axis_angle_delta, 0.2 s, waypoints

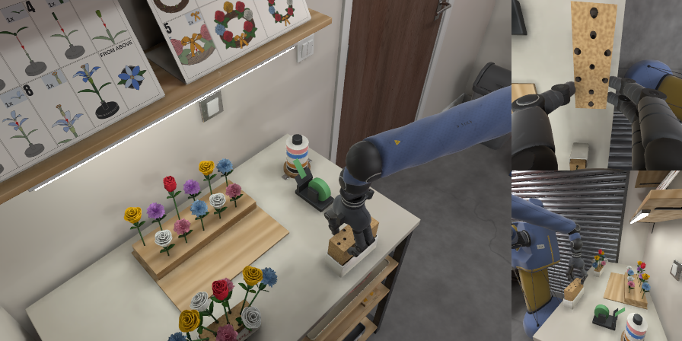R 686 -149 128, 1 -3 -100, -99 -16 0, 50, tips 0 -46 176, 15 27 178, -15 27 178. Base. Camera 176 380 1156, 62 -31 -72, -50 -86 -6

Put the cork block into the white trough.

position: 0.0 0.0 -0.5; rotation: 0.93 0.36 0.02 0.5; gripper: 3.6; thumb: 0.0 2.5 -0.5; index: 0.0 -1.9 -0.6; middle: 0.0 -1.9 -0.6
base: 0.0 0.0 0.0
